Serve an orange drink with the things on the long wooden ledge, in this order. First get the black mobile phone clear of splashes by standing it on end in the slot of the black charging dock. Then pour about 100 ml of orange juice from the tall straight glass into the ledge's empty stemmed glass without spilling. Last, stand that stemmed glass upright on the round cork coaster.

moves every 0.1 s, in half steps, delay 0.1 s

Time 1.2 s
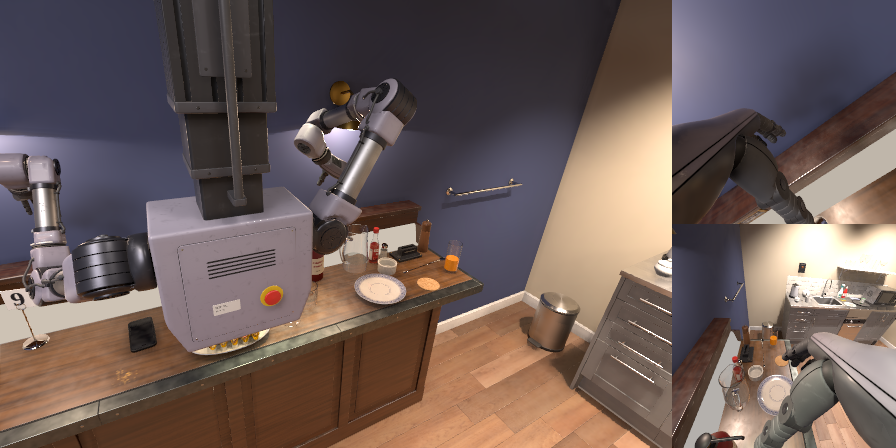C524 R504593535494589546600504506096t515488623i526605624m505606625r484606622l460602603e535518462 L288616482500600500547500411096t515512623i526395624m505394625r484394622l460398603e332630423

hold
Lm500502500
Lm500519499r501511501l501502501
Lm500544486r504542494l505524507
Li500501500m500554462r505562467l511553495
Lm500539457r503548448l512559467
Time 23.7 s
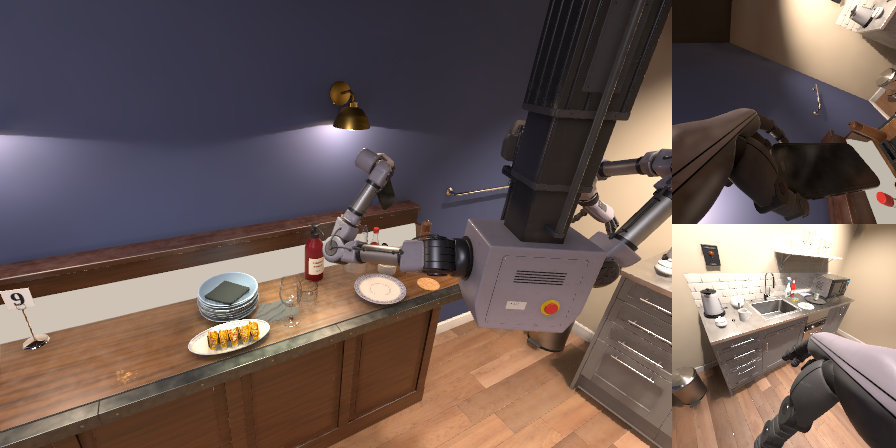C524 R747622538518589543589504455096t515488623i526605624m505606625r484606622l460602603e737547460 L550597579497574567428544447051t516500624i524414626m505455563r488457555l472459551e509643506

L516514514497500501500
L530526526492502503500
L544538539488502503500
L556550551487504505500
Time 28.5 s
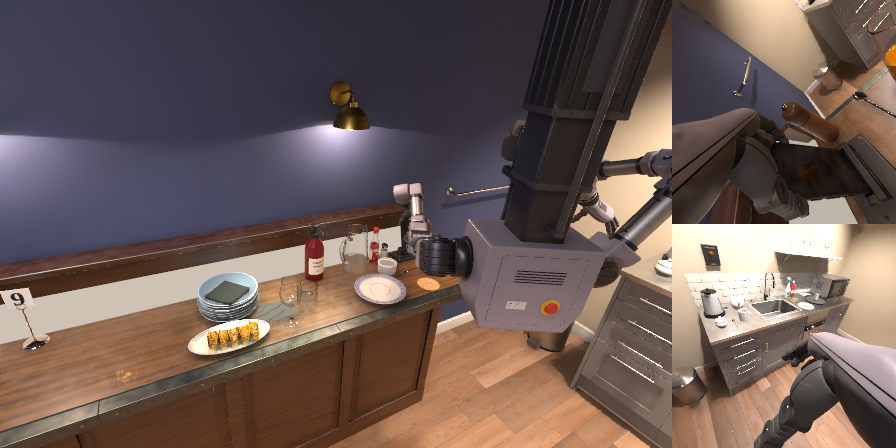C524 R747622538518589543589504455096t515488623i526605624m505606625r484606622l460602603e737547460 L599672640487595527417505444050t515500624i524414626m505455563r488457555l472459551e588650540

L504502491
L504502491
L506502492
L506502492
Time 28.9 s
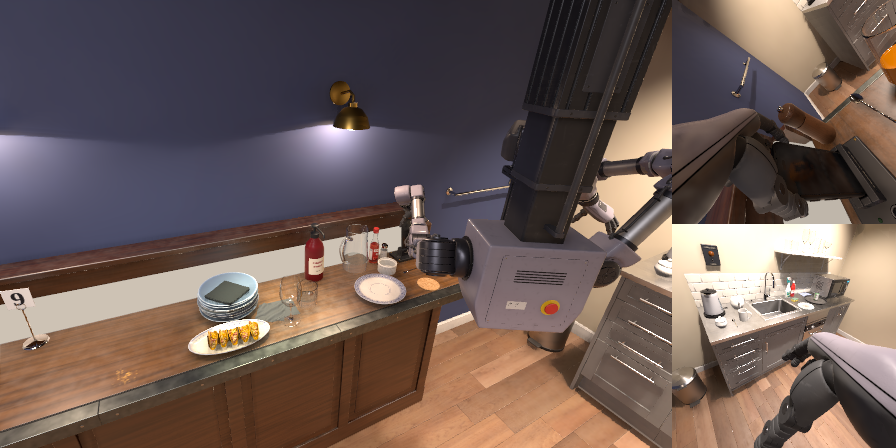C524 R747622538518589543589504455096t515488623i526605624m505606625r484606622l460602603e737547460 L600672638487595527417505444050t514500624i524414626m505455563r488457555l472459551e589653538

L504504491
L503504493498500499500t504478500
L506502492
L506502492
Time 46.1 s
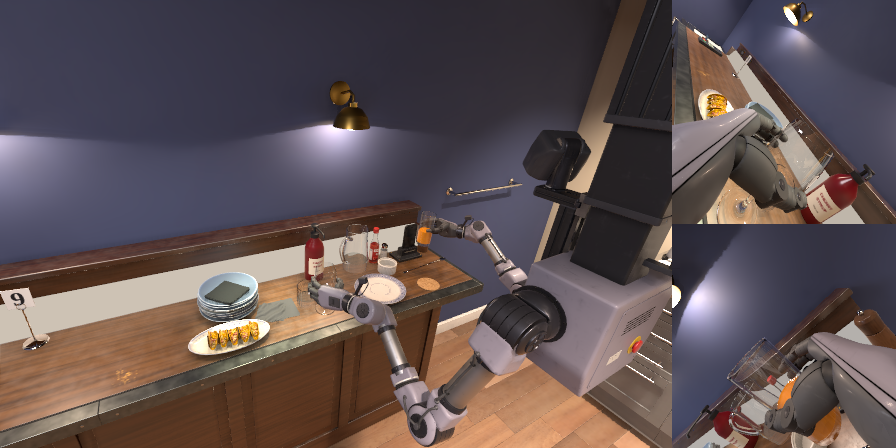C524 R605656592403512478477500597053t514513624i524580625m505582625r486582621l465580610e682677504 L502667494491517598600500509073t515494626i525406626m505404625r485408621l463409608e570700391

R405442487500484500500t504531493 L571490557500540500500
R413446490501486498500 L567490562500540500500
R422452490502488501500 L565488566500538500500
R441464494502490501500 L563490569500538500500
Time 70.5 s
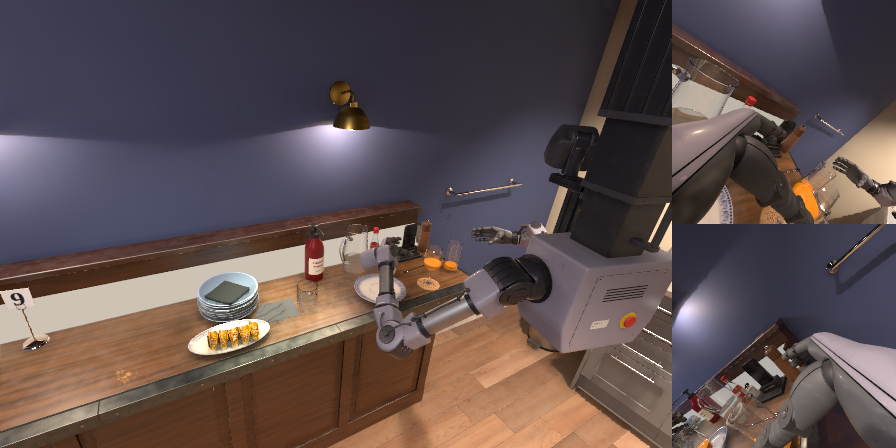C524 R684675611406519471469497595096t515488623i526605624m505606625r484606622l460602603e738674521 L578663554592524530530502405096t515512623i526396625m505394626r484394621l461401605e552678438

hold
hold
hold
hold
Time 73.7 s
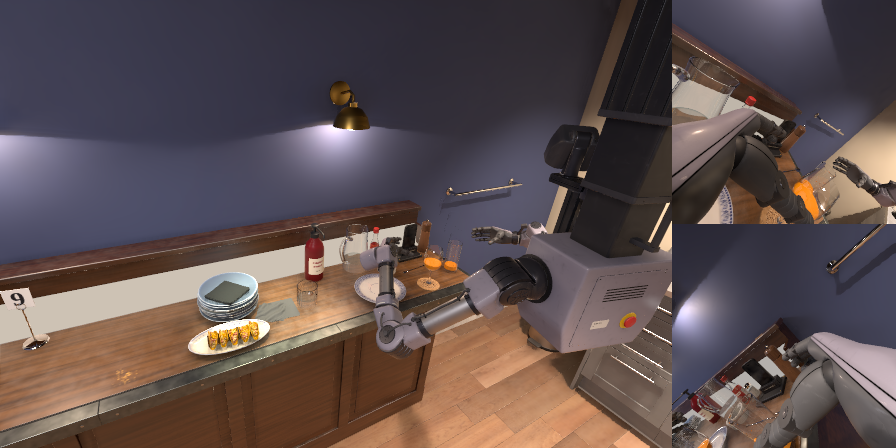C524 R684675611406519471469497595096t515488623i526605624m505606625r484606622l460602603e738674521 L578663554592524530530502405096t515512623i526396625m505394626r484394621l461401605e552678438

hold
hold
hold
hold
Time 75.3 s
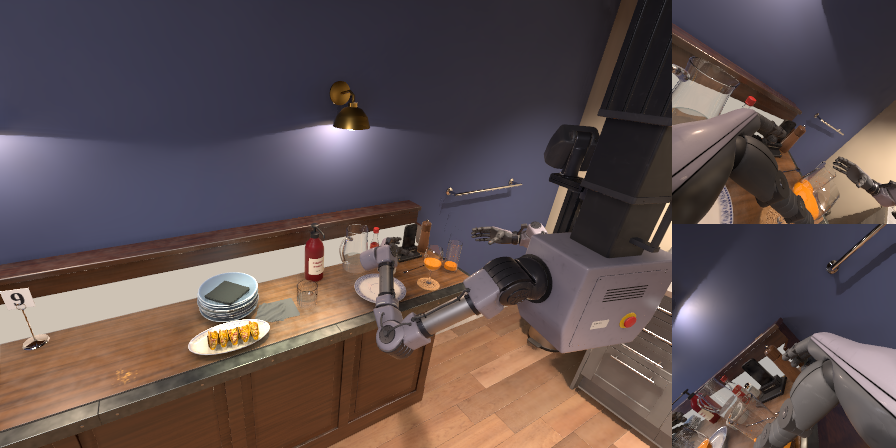C524 R684675611406519471469497595096t515488623i526605624m505606625r484606622l460602603e738674521 L578663554592524530530502405096t515512623i526396625m505394626r484394621l461401605e552678438

hold
hold
hold
hold
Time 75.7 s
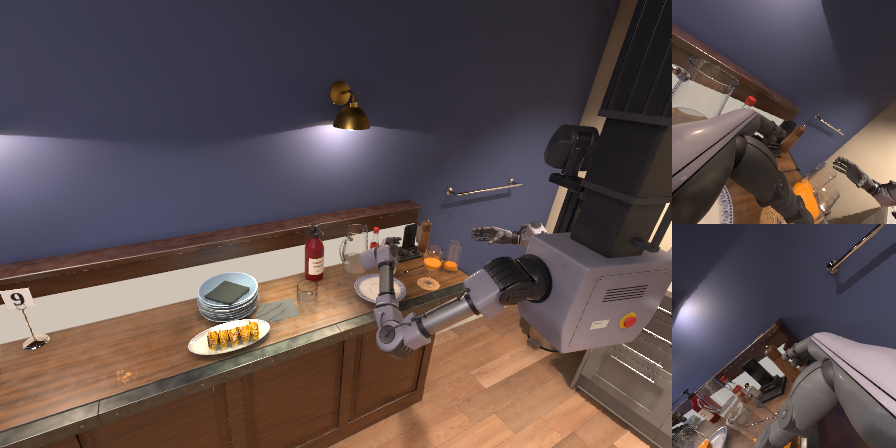C524 R684675611406519471469497595096t515488623i526605624m505606625r484606622l460602603e738674521 L578663554592524530530502405096t515512623i526396625m505394626r484394621l461401605e552678438

hold
hold
hold
hold
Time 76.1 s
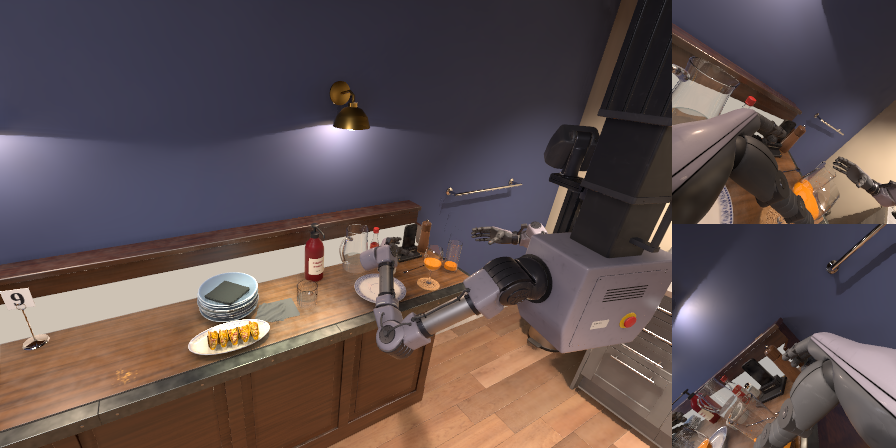C524 R684675611406519471469497595096t515488623i526605624m505606625r484606622l460602603e738674521 L578663554592524530530502405096t515512623i526396625m505394626r484394621l461401605e552678438

hold
hold
hold
hold
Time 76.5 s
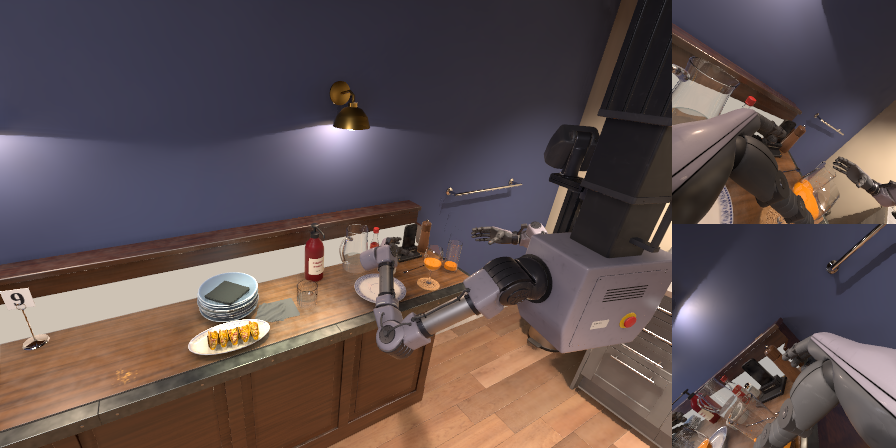C524 R684675611406519471469497595096t515488623i526605624m505606625r484606622l460602603e738674521 L578663554592524530530502405096t515512623i526396625m505394626r484394621l461401605e552678438

hold
hold
hold
hold
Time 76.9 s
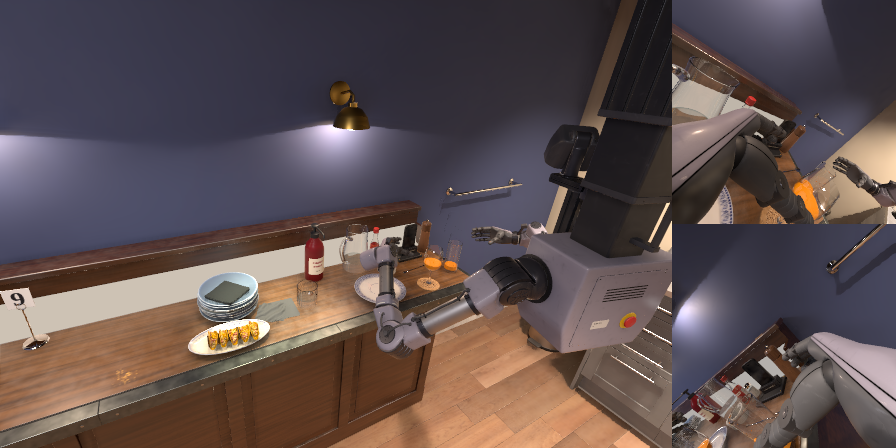C524 R684675611406519471469497595096t515488623i526605624m505606625r484606622l460602603e738674521 L578663554592524530530502405096t515512623i526396625m505394626r484394621l461401605e552678438

hold
hold
hold
hold
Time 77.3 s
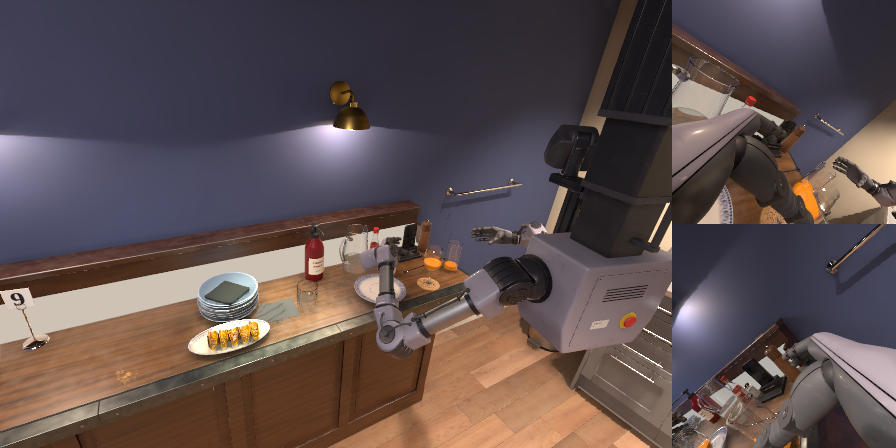C524 R684675611406519471469497595096t515488623i526605624m505606625r484606622l460602603e738674521 L578663554592524530530502405096t515512623i526396625m505394626r484394621l461401605e552678438

hold
hold
hold
hold
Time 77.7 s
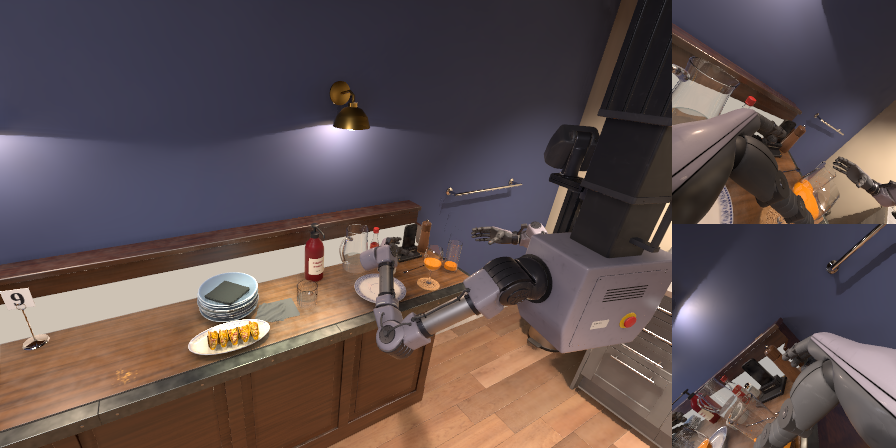C524 R684675611406519471469497595096t515488623i526605624m505606625r484606622l460602603e738674521 L578663554592524530530502405096t515512623i526396625m505394626r484394621l461401605e552678438

hold
hold
hold
hold
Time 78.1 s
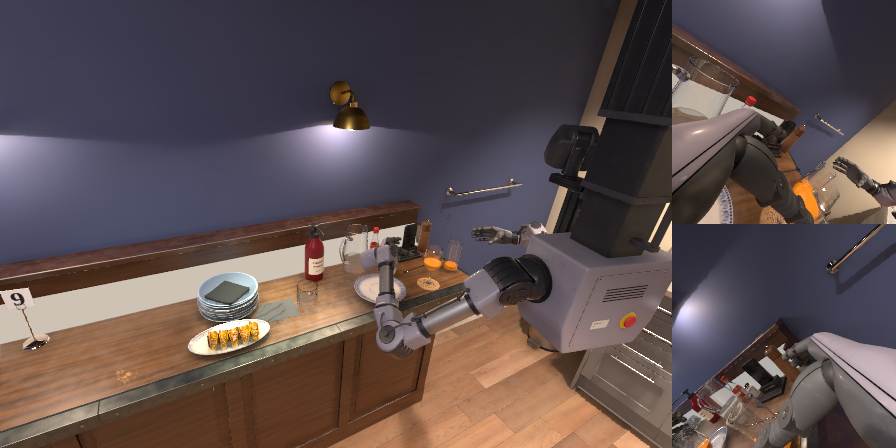C524 R684675611406519471469497595096t515488623i526605624m505606625r484606622l460602603e738674521 L578663554592524530530502405096t515512623i526396625m505394626r484394621l461401605e552678438

hold
hold
hold
hold
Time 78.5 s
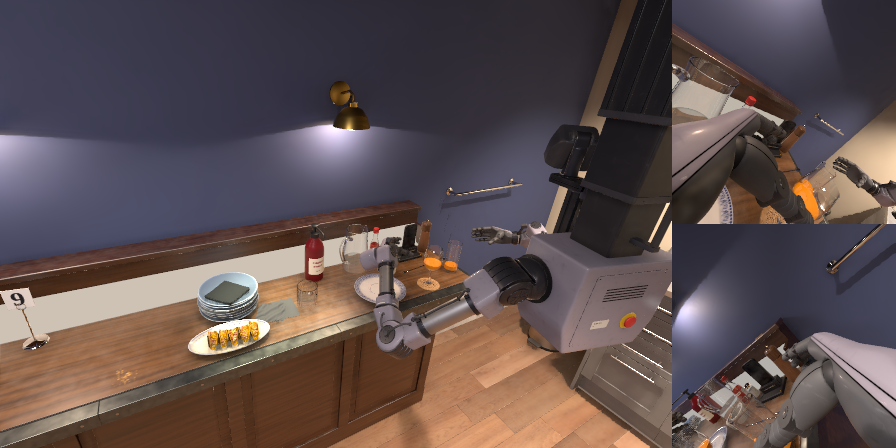C524 R684675611406519471469497595096t515488623i526605624m505606625r484606622l460602603e738674521 L578663554592524530530502405096t515512623i526396625m505394626r484394621l461401605e552678438

hold
hold
hold
hold
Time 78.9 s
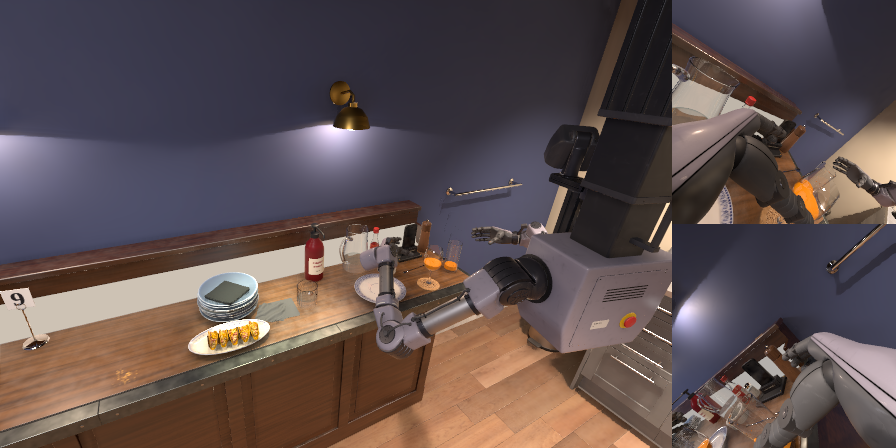C524 R684675611406519471469497595096t515488623i526605624m505606625r484606622l460602603e738674521 L578663554592524530530502405096t515512623i526396625m505394626r484394621l461401605e552678438

hold
hold
hold
hold
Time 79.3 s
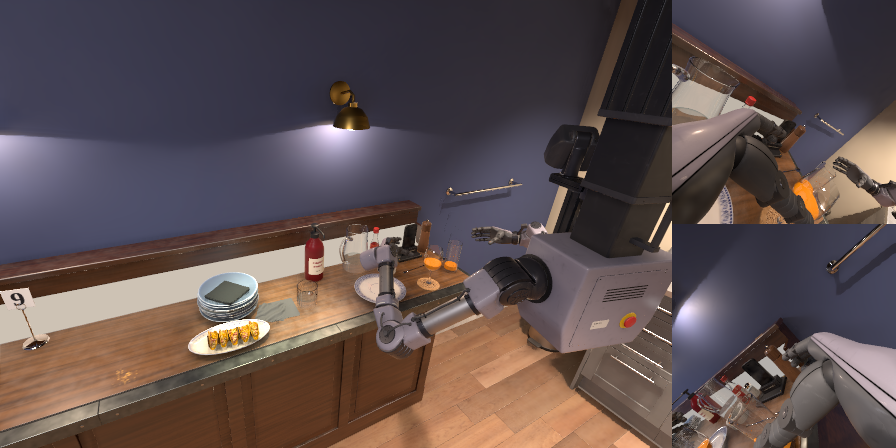C524 R684675611406519471469497595096t515488623i526605624m505606625r484606622l460602603e738674521 L578663554592524530530502405096t515512623i526396625m505394626r484394621l461401605e552678438

hold
hold
hold
hold
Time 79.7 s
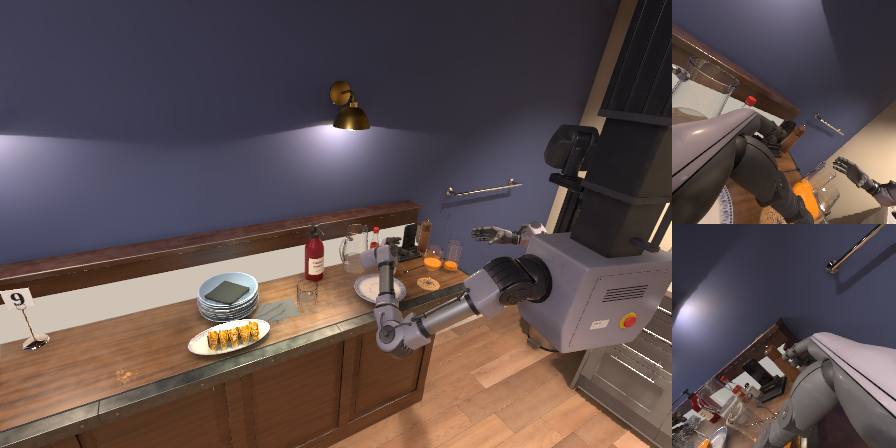C524 R684675611406519471469497595096t515488623i526605624m505606625r484606622l460602603e738674521 L578663554592524530530502405096t515512623i526396625m505394626r484394621l461401605e552678438

hold
hold
hold
hold
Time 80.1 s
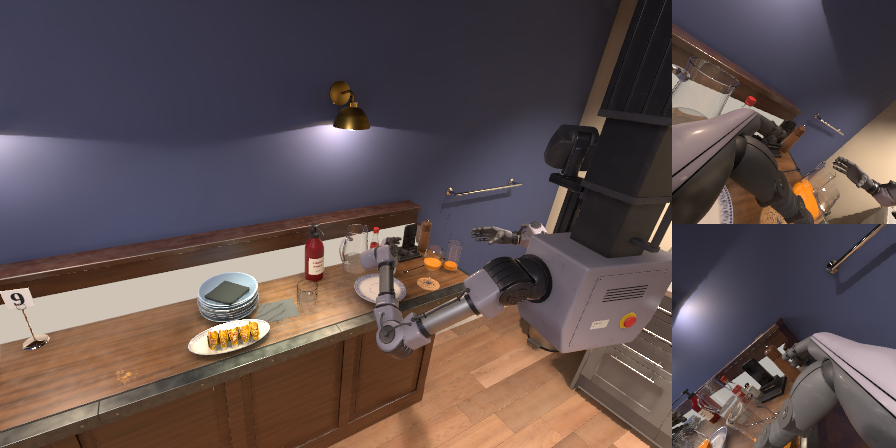C524 R684675611406519471469497595096t515488623i526605624m505606625r484606622l460602603e738674521 L578663554592524530530502405096t515512623i526396625m505394626r484394621l461401605e552678438

hold
hold
hold
hold
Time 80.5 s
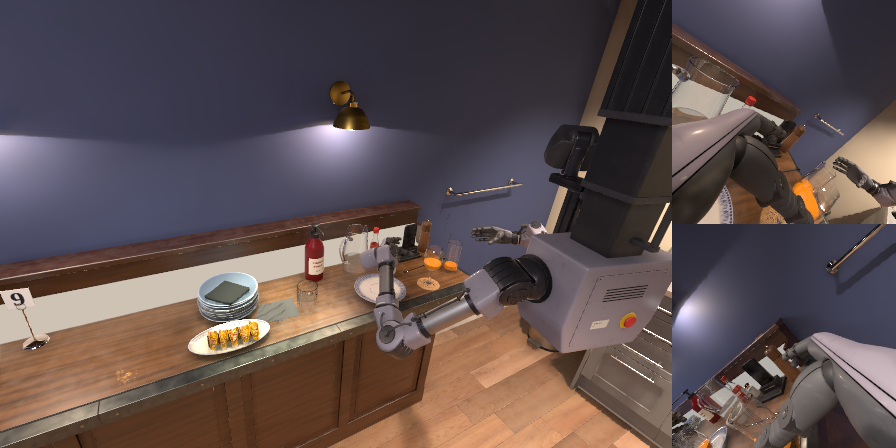C524 R684675611406519471469497595096t515488623i526605624m505606625r484606622l460602603e738674521 L578663554592524530530502405096t515512623i526396625m505394626r484394621l461401605e552678438

hold
hold
hold
hold
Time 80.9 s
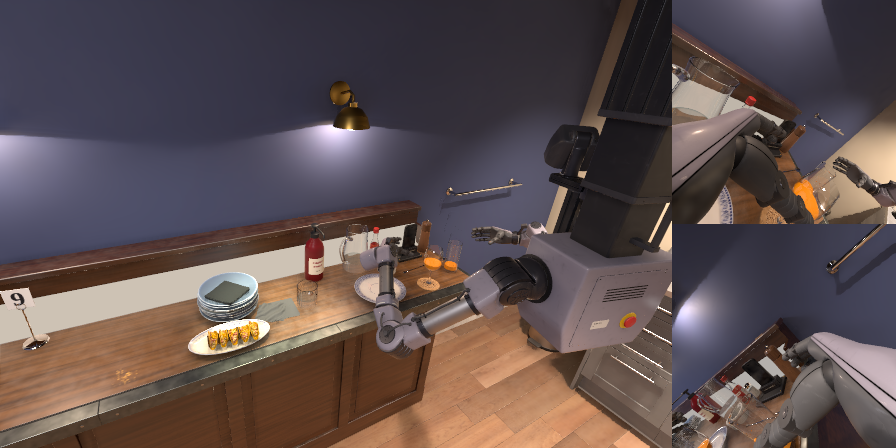C524 R684675611406519471469497595096t515488623i526605624m505606625r484606622l460602603e738674521 L578663554592524530530502405096t515512623i526396625m505394626r484394621l461401605e552678438

hold
hold
hold
hold
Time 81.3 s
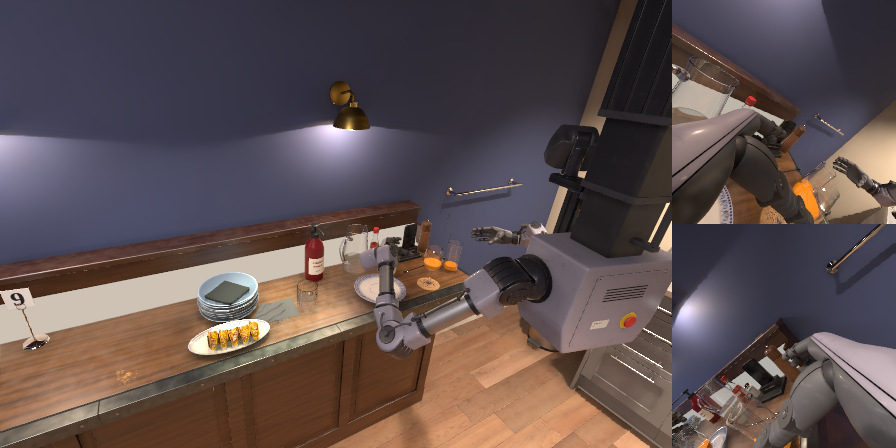C524 R684675611406519471469497595096t515488623i526605624m505606625r484606622l460602603e738674521 L578663554592524530530502405096t515512623i526396625m505394626r484394621l461401605e552678438

hold
hold
hold
hold
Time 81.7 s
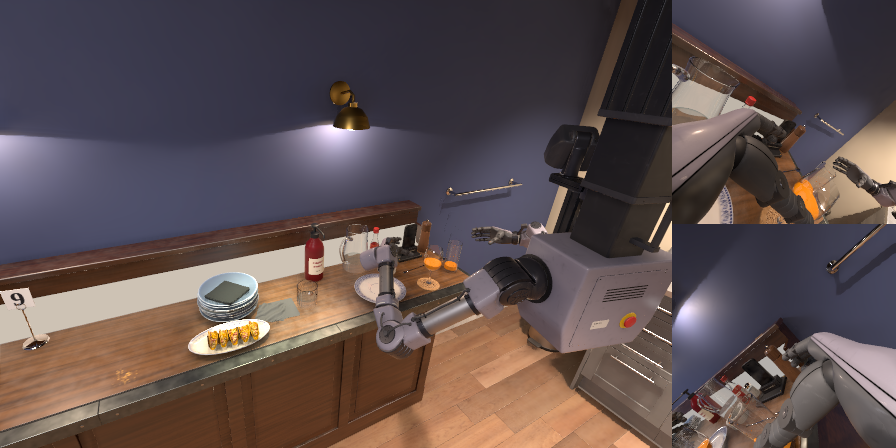C524 R684675611406519471469497595096t515488623i526605624m505606625r484606622l460602603e738674521 L578663554592524530530502405096t515512623i526396625m505394626r484394621l461401605e552678438

hold
hold
hold
hold
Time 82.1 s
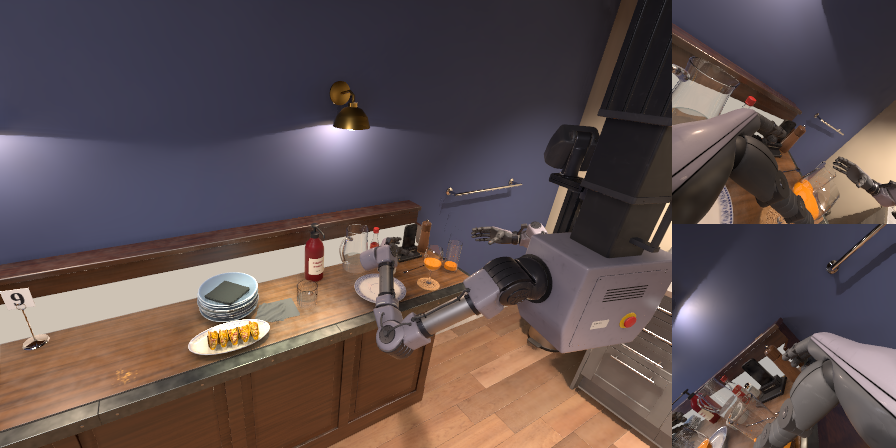C524 R684675611406519471469497595096t515488623i526605624m505606625r484606622l460602603e738674521 L578663554592524530530502405096t515512623i526396625m505394626r484394621l461401605e552678438

hold
hold
hold
hold
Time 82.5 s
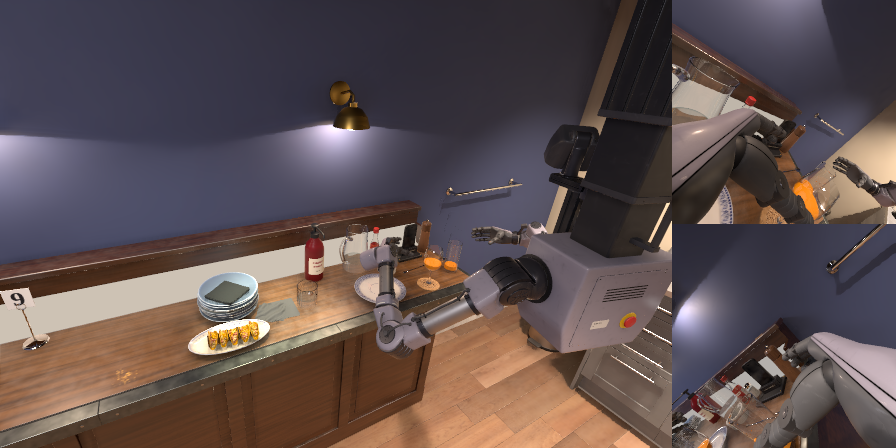C524 R684675611406519471469497595096t515488623i526605624m505606625r484606622l460602603e738674521 L578663554592524530530502405096t515512623i526396625m505394626r484394621l461401605e552678438

hold
hold
hold
hold
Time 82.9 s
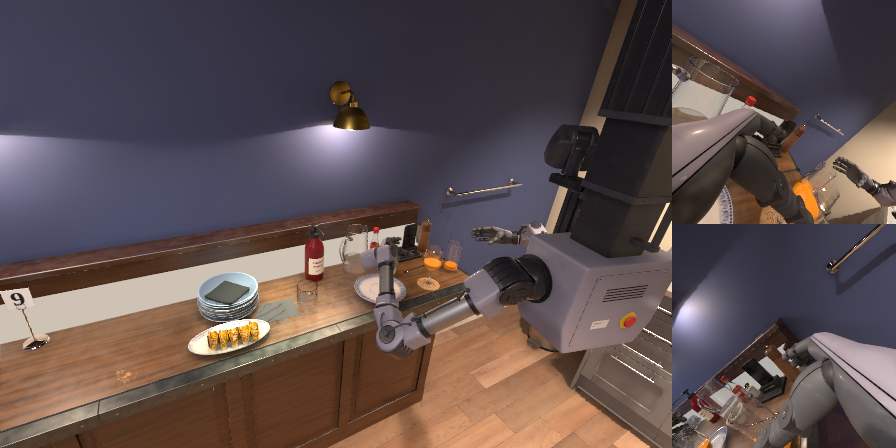C524 R684675611406519471469497595096t515488623i526605624m505606625r484606622l460602603e738674521 L578663554592524530530502405096t515512623i526396625m505394626r484394621l461401605e552678438

hold
hold
hold
hold
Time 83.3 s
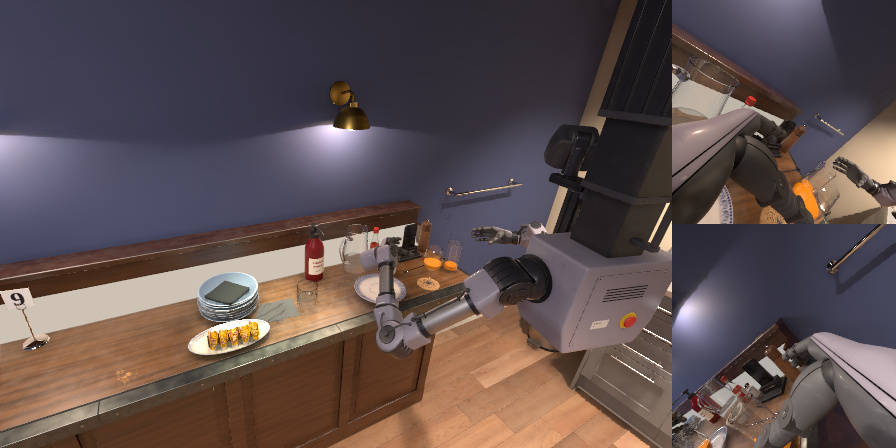C524 R684675611406519471469497595096t515488623i526605624m505606625r484606622l460602603e738674521 L578663554592524530530502405096t515512623i526396625m505394626r484394621l461401605e552678438

hold
hold
hold
hold
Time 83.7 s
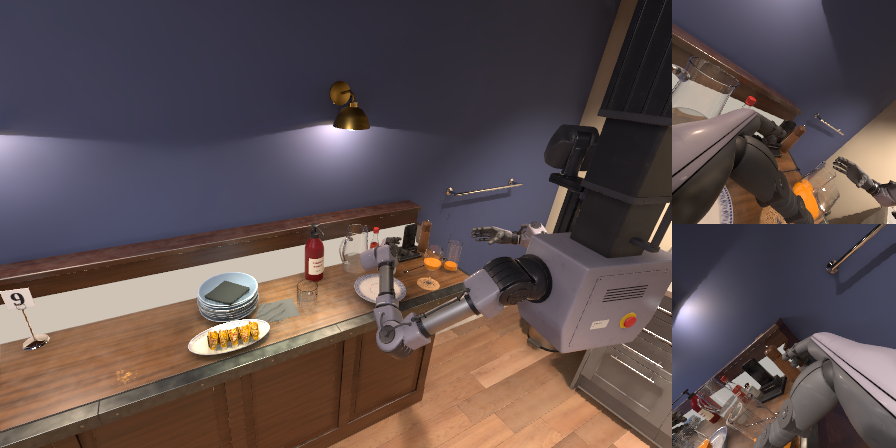C524 R684675611406519471469497595096t515488623i526605624m505606625r484606622l460602603e738674521 L578663554592524530530502405096t515512623i526396625m505394626r484394621l461401605e552678438

hold
hold
hold
hold
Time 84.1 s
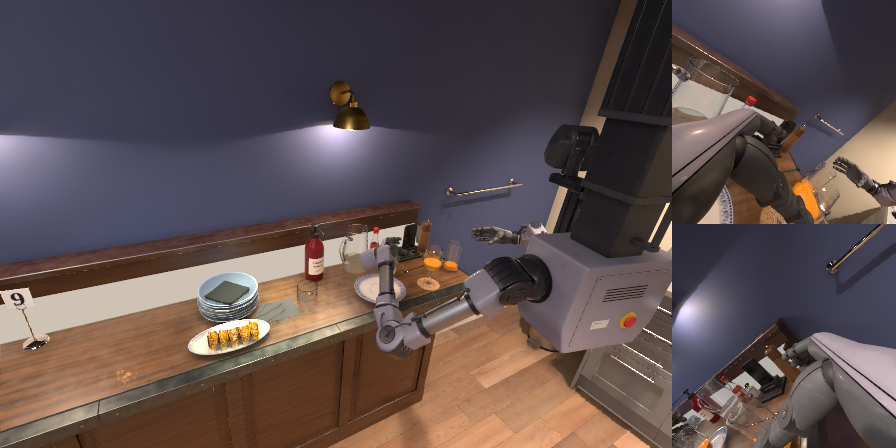C524 R684675611406519471469497595096t515488623i526605624m505606625r484606622l460602603e738674521 L578663554592524530530502405096t515512623i526396625m505394626r484394621l461401605e552678438

hold
hold
hold
hold
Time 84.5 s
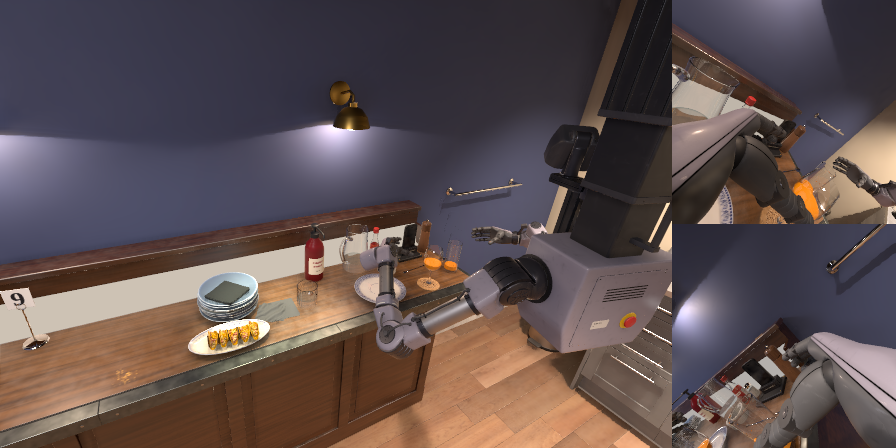C524 R684675611406519471469497595096t515488623i526605624m505606625r484606622l460602603e738674521 L578663554592524530530502405096t515512623i526396625m505394626r484394621l461401605e552678438

hold
hold
hold
hold
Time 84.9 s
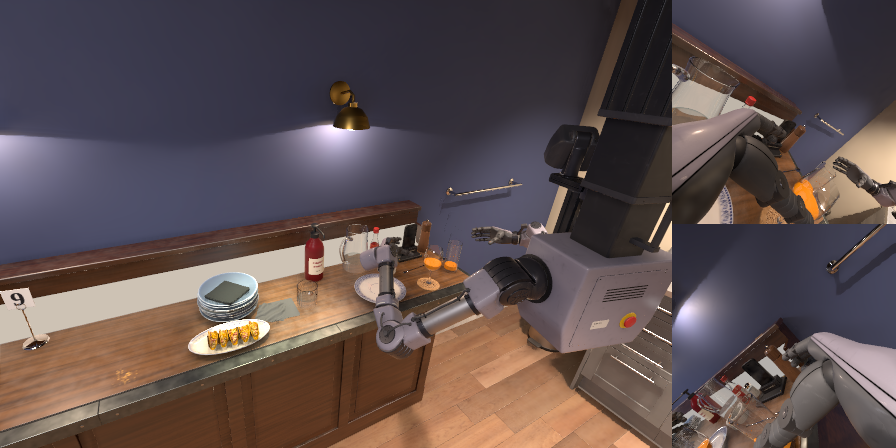C524 R684675611406519471469497595096t515488623i526605624m505606625r484606622l460602603e738674521 L578663554592524530530502405096t515512623i526396625m505394626r484394621l461401605e552678438

done
